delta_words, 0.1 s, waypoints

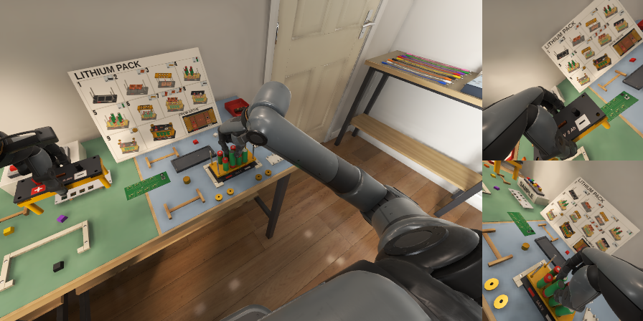R -26 410 427, 1 100 1, -77 0 64, 5, tips 16 31 123, 25 60 124, 6 45 63, -14 43 57. L -381 323 259, -1 100 0, 52 1 -85, 54, tips 16 -10 124, 27 -81 125, 6 -81 124, -14 -43 56. Base. Camera 504, 0 73 69, 100 0 0

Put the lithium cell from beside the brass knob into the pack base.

R down 8 close 5t501509497i499493498m500499501r500500500 L up 1 tipaway 1 close 15t502478497i500510499m500511497r500500500 B500500500
